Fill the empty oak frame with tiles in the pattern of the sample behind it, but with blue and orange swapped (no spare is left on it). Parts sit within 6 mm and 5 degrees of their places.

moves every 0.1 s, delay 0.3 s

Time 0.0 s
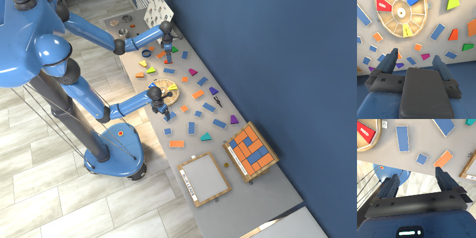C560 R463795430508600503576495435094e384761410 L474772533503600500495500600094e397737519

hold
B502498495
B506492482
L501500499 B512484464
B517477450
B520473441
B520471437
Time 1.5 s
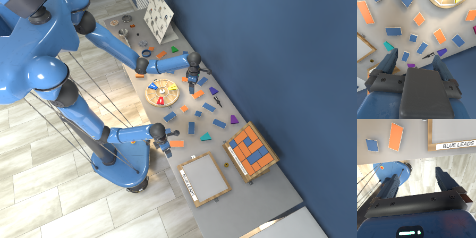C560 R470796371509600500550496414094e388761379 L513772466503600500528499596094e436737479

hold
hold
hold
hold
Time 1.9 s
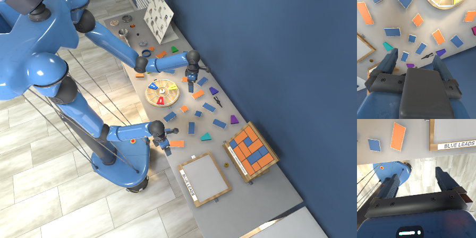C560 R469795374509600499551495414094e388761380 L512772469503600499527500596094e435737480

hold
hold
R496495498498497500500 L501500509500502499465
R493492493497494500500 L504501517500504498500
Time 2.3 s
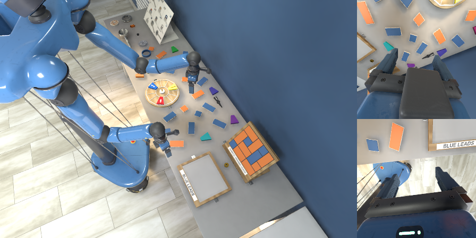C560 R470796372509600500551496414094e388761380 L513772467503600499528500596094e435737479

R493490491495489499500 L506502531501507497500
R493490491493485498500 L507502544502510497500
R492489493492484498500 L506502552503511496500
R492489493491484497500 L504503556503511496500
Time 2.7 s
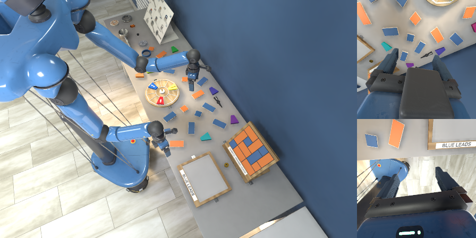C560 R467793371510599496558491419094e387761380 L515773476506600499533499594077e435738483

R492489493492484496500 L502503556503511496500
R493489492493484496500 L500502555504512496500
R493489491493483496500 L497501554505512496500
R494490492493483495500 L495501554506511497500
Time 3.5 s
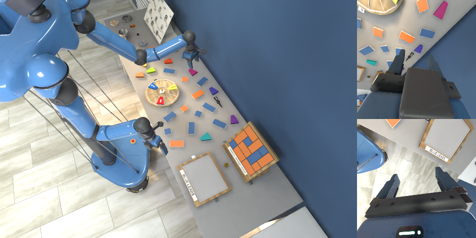C560 R462784364526595483586469459094e375761381 L515775521517598506561485578059e431740500

R494489494495483493500 L484501552508511499500
R494490494496484493500 L481501551508511499500
R494490494497488495500 L479500550508511500500
R494491495498492496500 L477500550508510501500
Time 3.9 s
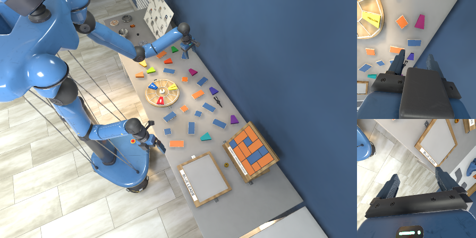C560 R459778361541590484589457488094e364760383 L509776547522597513574475562059e426742510

R497494497499496498500 L475500550509510501500
L473500549509510502500
L471500546509510503500
L469500545509510503500
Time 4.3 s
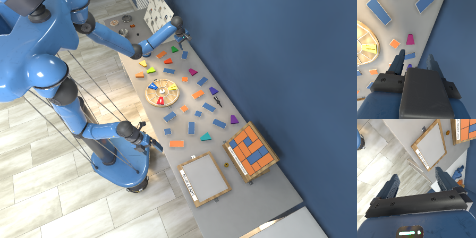C560 R456775359548587487587451501094e359759386 L499776570524595521583469546059e420744517

L467499544509510503500
L465499543509510504500
L463499541509510505500
L461499540509509506500
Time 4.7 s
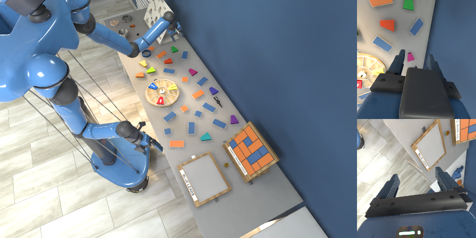C560 R457775359548587487588452501094e359759386 L485776590524592530590467528059e413745522

L460498539509509506500
L458498536508509507500
L457499534508509508500
L455499533509509508500
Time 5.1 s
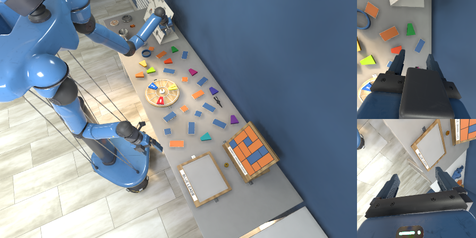C560 R457775359548587487588452501094e359759386 L471775606522590538595472512059e408746526

L454498531509508508500
L453497529508508509500
L453497526507508510500
L456498523506507509500
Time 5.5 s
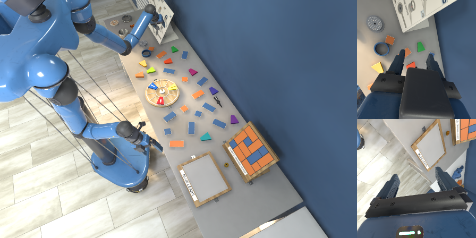C560 R457775359548587487588452501094e360759386 L449775623517586547599484494059e399748530

L467499516505505507500
L479499509503503505500
R500500500 L490499504
L497499501501500501500
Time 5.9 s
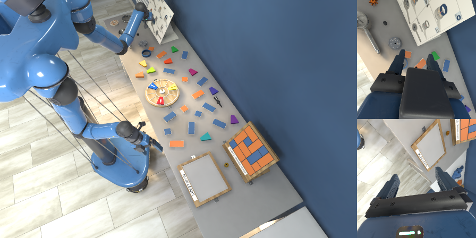C560 R456775359548587487588452501094e359759386 L430774633512584554598498482059e393749531

hold
hold
hold
hold
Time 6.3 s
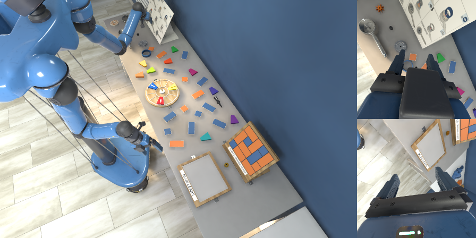C560 R457775359548587487588452501094e359759386 L428774634510583555598500481059e392749531

hold
R499500499
hold
R500500499
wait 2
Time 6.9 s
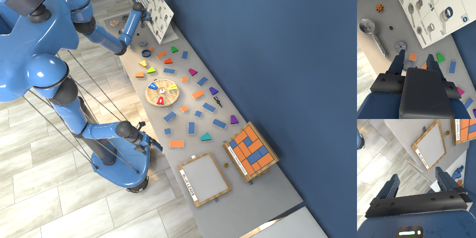C560 R456775359548587487588452501094e359759386 L428774634510583555598500481059e392749531

R500501500 L500501500
R500504500e500504500 L500504500e500504500
R500509500e500510500 L500509500e500510500
R500514500e500515500 L500514500e500515500
R500518500e500518500 L500518500e500518500
R500522500e499520500 L500522500e500520499
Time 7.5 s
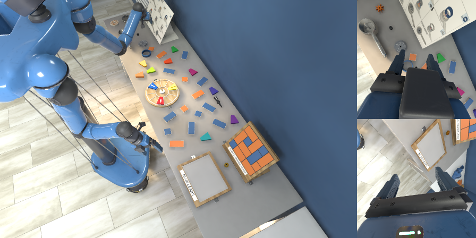C560 R456776359548587487588452501094e359761386 L428775634510583555598500481059e392751531

R500526500e497520501 L500525500e499521499
R500523500e498520501 L500523500e499521499
R500519500e500520500 L500519500e500520500
R500519500e500520500 L500518500e500520500
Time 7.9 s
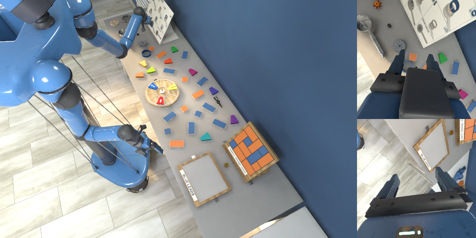C560 R456785359548587487588452501094e359770386 L428784634510583555598500481059e392759531

R500520500e500520500 L500519500e500520500
R500519500e500520500 L500519500e500520500
R500519500e500520500 L500520500e500520500
R500519500e500520500 L500519500e500520500
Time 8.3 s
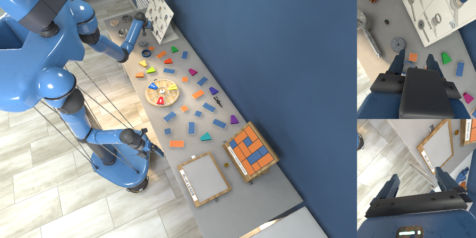C560 R456795359548587487588452501094e358779386 L428794634510583555598500481059e392768531

R499520500e500520500 L500520500e500520500
R499519500e500520500 L500519500e500520500
R500520500e500520500 L500520500e500520500
R500519500e501520500 L500519500e500520500
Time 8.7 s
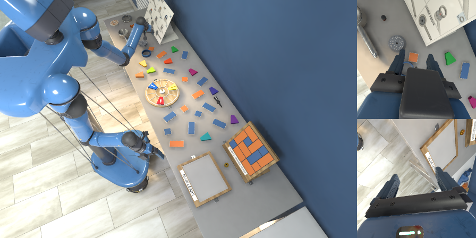C560 R456804359548587487588452501094e358787386 L428803634510583555598500481059e392777531

R500520500e501520500 L500519499e500520500
R500520500e500520500 L500519500e500520500
R500520500e500520500 L500520500e500520500
R500519500e501520500 L500519500e500520500
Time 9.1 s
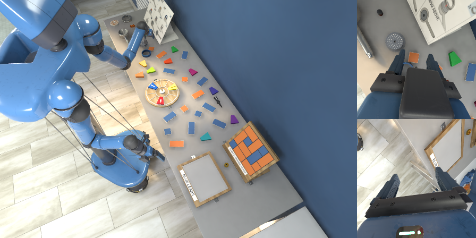C560 R456811359548587487588452501094e358794386 L428811634510583555598500481059e392784531

R500519499e501520500 L500519500e500520500
R500519499e500520500 L500519500e500520500
R500520500e500520500 L500520500e499520500
R500519500e500520500 L500519500e499520500
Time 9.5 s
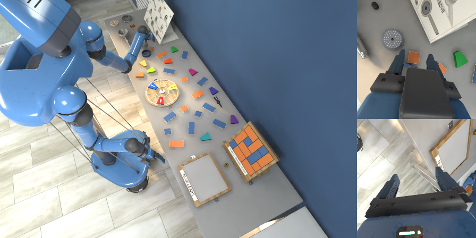C560 R456821359548587487588452501094e359805386 L428820634510583555598500481059e392795531

R500518500e501520500 L499518500e500520500
R500515500e502521499 L500515500e500520501
R500511500e503517499 L500511500e500516501
R500506500e501509500 L500506500e500509501
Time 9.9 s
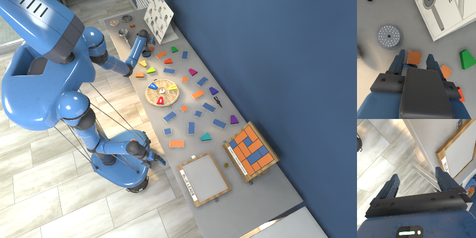C560 R456830359548587487588452501094e359814386 L428829634510583555598500481059e392804531

hold
hold
L500507501500501500500
L500513502
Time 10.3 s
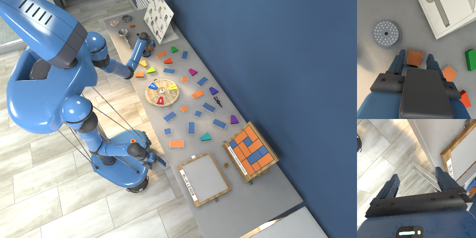C560 R457834359548587487588452501094e360819386 L428833634510583555598500481059e392808531

L500514502
L500512501500500499500
L500508500
L499504499
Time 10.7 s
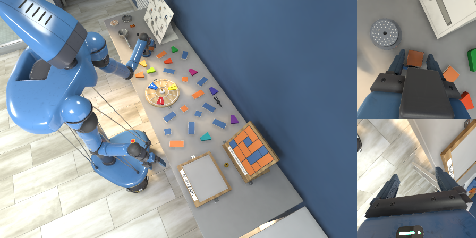C560 R456834359548587487588452501094e359819386 L428837634511583555598500480059e392808531

L499502499
hold
hold
L500500500500500500477
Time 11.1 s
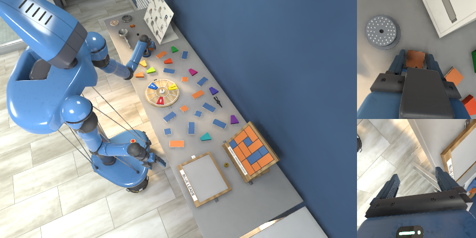C560 R456834359548587487588452501094e359819386 L428840634511583555598500480059e391809530

hold
hold
hold
hold
hold
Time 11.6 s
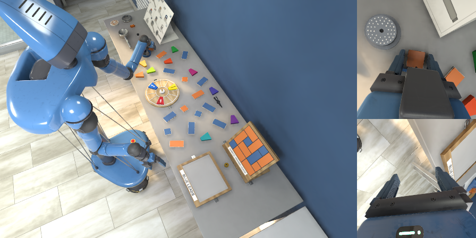C560 R456834359548587487588452501094e359819386 L428840634511583555598500480049e391809530

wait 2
L500493500
L500485500
L500479500
L501476498
